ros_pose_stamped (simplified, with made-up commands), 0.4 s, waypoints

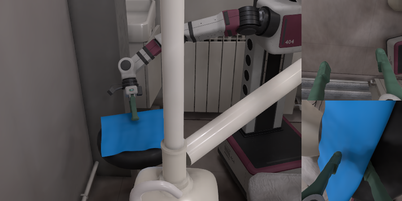R 119 -700 595, 61 -3 -79, -79 4 -61, 46. L 411 569 704, 0 0 -100, 0 -100 0, 100. Camera 1366 -892 1446, -83 18 -52, 23 97 -4
right_pose: {position: {x: 0.1194, y: -0.7001, z: 0.5955}, orientation: {x: -0.651, y: 0.686, z: -0.236, w: 0.223}}
right_gripper: {position: 0.0456}
left_pose: {position: {x: 0.4111, y: 0.5691, z: 0.7036}, orientation: {x: -1.000, y: 0.000, z: 0.000, w: 0.000}}
left_gripper: {position: 0.1000}

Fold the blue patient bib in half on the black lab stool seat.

right_pose: {position: {x: 0.1240, y: -0.7008, z: 0.5926}, orientation: {x: -0.670, y: 0.708, z: -0.161, w: 0.155}}
left_pose: {position: {x: 0.4112, y: 0.5690, z: 0.7036}, orientation: {x: -1.000, y: 0.000, z: 0.000, w: 0.000}}
